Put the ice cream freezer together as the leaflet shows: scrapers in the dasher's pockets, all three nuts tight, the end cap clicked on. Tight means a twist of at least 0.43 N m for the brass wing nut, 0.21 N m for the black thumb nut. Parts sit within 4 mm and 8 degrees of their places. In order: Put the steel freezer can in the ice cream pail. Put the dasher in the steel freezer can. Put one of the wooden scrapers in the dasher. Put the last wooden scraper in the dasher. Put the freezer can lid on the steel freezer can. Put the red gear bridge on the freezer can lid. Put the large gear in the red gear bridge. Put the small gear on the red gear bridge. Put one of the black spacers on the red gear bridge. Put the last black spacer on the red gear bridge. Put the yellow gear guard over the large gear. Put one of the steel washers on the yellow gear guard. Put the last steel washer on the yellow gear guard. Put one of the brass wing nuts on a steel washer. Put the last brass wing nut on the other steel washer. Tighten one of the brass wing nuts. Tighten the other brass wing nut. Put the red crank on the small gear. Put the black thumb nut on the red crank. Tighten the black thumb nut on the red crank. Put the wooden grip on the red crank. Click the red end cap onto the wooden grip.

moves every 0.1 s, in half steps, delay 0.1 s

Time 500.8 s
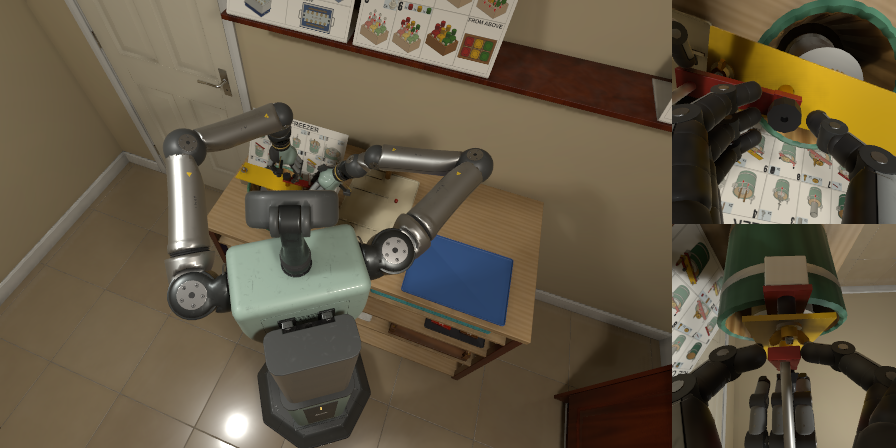C558 R489768459432571520472500404026t500477629i523602629m500521630r477602629e605694419 L469760465503600500400503492038t500528645i523473646m500473647r477473646e417672410

L498498498500390498500e504498500
L498498498500392500500e506502502
L498498496500390500500e508498500
L498500496500388498500e506502502
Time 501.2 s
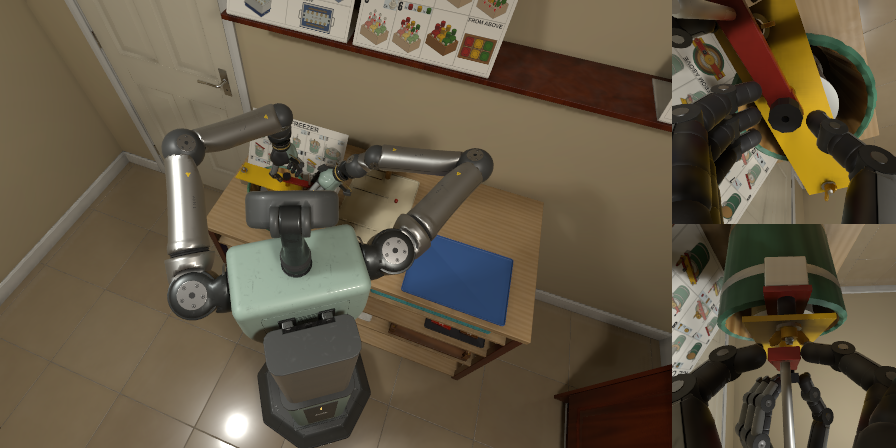C558 R489768459432571520472500404026t500477629i523602629m500521630r477602629e605694419 L469760465501600502439503421038t500528645i523473646m500473647r477473646e417671410

L498498496500388498500e508504504
L498498496500408498500e508504504
L498498496500452500500
hold
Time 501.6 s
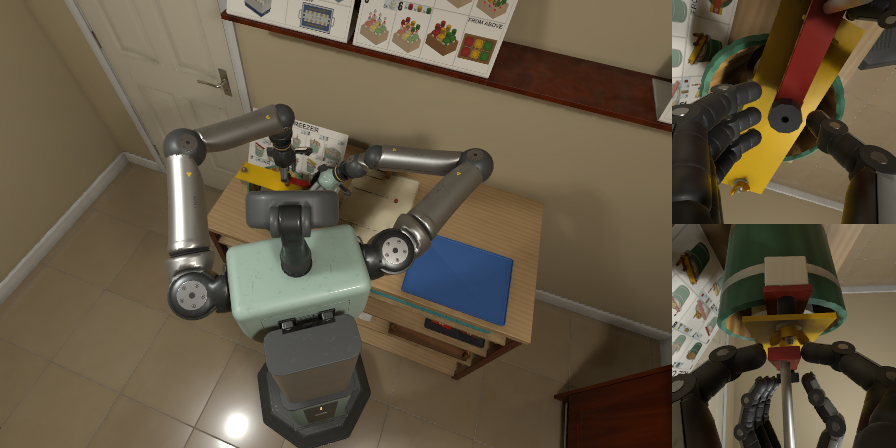C558 R489768459432571520472500404026t500477629i523602629m500521630r477602629e605694419 L469760465500600503507503400038t500528645i523473646m500473647r477473646e418671410

hold
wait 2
L498500498
Lt500497500i500501501m500502500r500501501
Lt500494500i500504501m500505500r500504501
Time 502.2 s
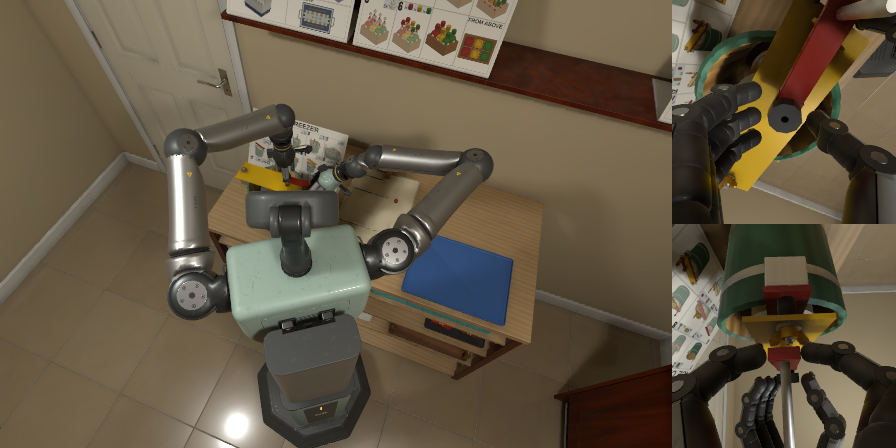C558 R489768459432571520472500404026t500477629i523602629m500521630r477602629e605694419 L469760465500600503509503400038t500528645i523473646m500473647r477473646e418671410

Li500505500m500505500
Lt500494500i500506500m500505500r500505500
Lt500494500i500506500m500505500r500506500
Lt500499500i500506500m500505500r500506500
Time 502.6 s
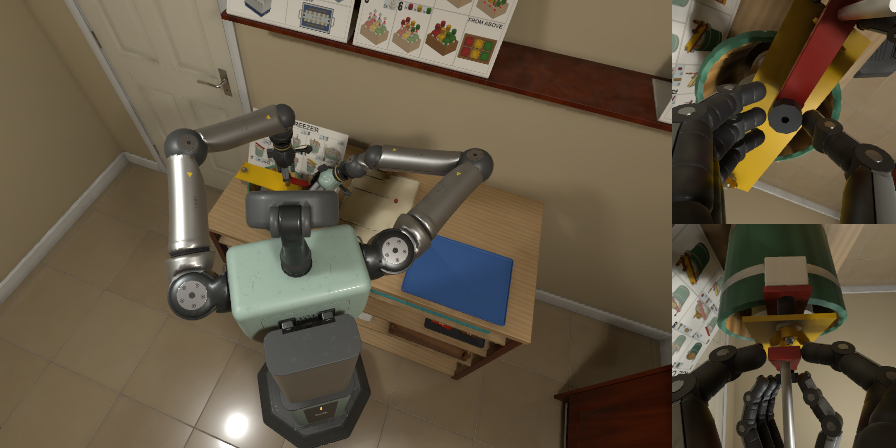C558 R489768459432571520472500404026t500477629i523602629m500521630r477602629e605694419 L469760465500600503509503400027t500523646i523478647m500478647r477478647e418671410

Lt500500499i500506500m500505500r500506500
L498500498i500506500m500500499r500506500
Li500506499r500506499
Li500506500r500506500
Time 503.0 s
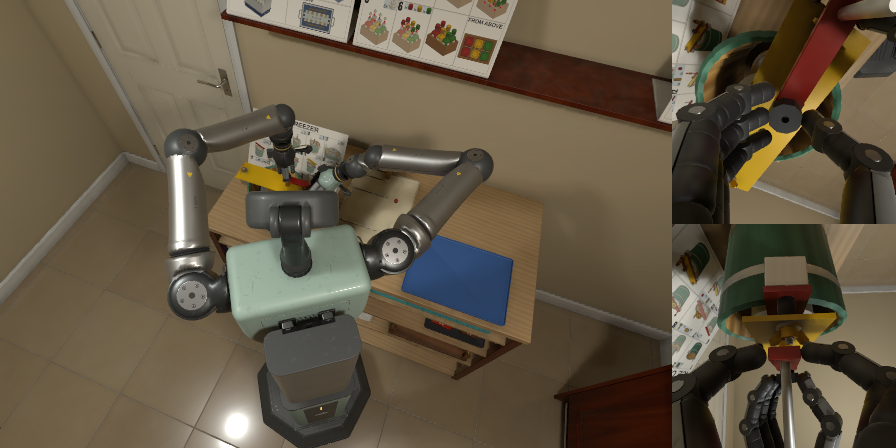C558 R489768459432571520472500404026t500477629i523602629m500521630r477602629e605694419 L469760465500600503509503400026t500524645i523485647m500480647r477485647e418671410

Li500506500r500506500
Li500505500r500505500
Li500506500r500506500
Li500503500m500499501r500503500
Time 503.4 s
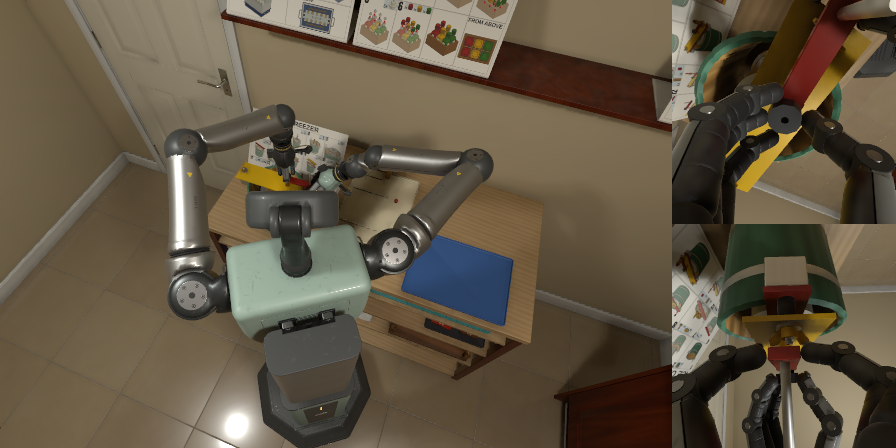C558 R489768459432571520472500404026t500477629i523602629m500521630r477602629e605694419 L469760465500600503509503400027t500523645i523491647m500479646r477491647e418671410

Lt500487496i500505497m500506499r500505497
Lt500476490i500510494m500512496r500510494
Lt500468484i500515492m500517494r500515492
Lt500472485i500511494m500519492r500511494
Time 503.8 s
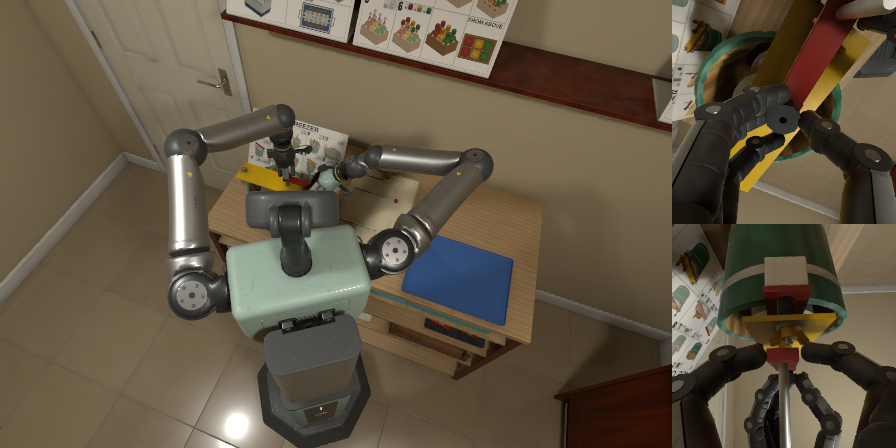C558 R489768459432571520472500404026t500477629i523602629m500521630r477602629e605694419 L469760465500600503509503400022t500518643i523499643m500478647r477499643e418672410

L498498498500506498500t500475487i500508497m500524492r500508497
L496496498500540500500m500526491
L496496496502578500500t500477488m500527490
L496496496502596500500m500529490e504476488
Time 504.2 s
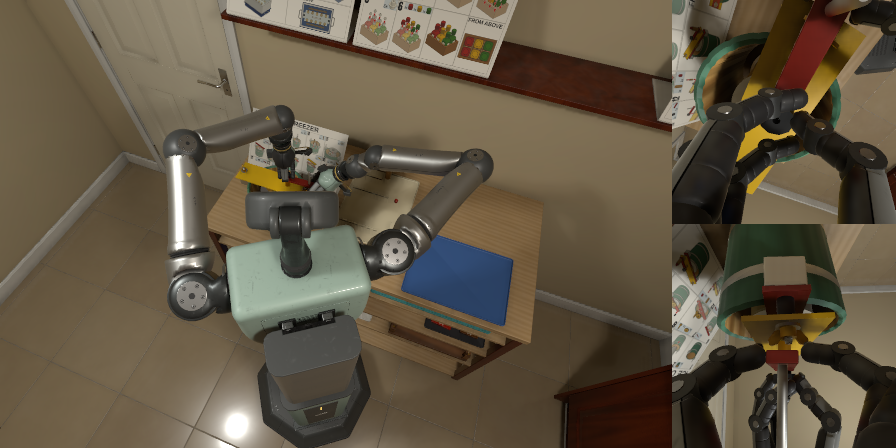C558 R489768459432571520472500404026t500477629i523602629m500521630r477602629e605694419 L468760464500600503488503401021t500514642i523509639m500475647r477509639e417670409

R498496496 L496496496500600500500
L498496498500600500500i500501500r500501500
L498496498500598500500e518478492
L496496500500596502500
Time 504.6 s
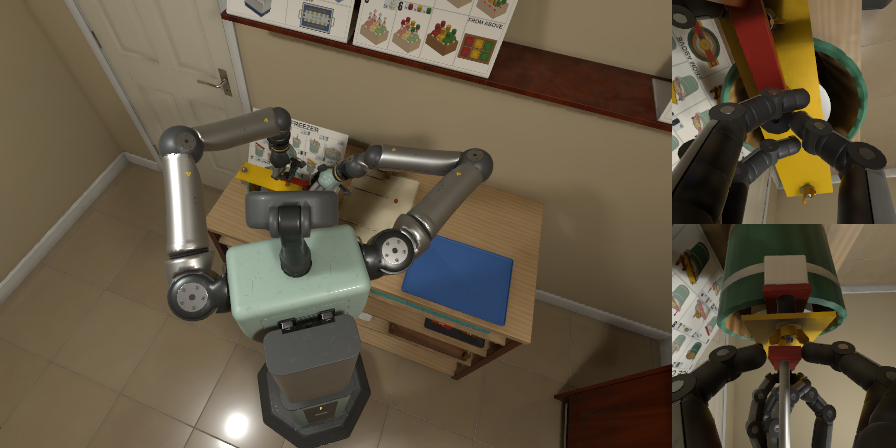C558 R489768459432571520472500404026t500477629i523602629m500521630r477602629e605694419 L468761464503600502423503436021t500513642i523510639m500474647r477509639e418664407

L498496500500596502500t500478489m500531489
L498496500500598502500
Rm500501500 L500496498500598502500e530480490
R500496496 L500496498500600502500
